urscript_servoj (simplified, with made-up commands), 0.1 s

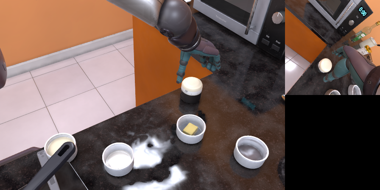R joints 44 51 5 67 36 42 -72, 610 -352 963, 0 0 -100, 99 13 0, 94, tips 15 -8 124, 21 100 126, 4 102 125, -12 102 122, -28 100 105. Torso joints 699. Camera 183 -787 1433, 37 62 -69, 86 -52 -1
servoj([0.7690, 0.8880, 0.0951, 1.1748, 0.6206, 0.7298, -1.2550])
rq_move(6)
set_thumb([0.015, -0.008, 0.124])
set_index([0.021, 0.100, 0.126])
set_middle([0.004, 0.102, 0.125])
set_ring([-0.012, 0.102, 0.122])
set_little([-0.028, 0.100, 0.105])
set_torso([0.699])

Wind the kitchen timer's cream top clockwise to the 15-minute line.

servoj([0.7757, 0.9262, 0.1188, 1.2026, 0.6350, 0.6694, -1.2945])
rq_move(30)
set_thumb([0.015, -0.003, 0.125])
set_index([0.021, 0.099, 0.126])
set_middle([0.004, 0.097, 0.125])
set_ring([-0.012, 0.097, 0.122])
set_little([-0.028, 0.097, 0.106])
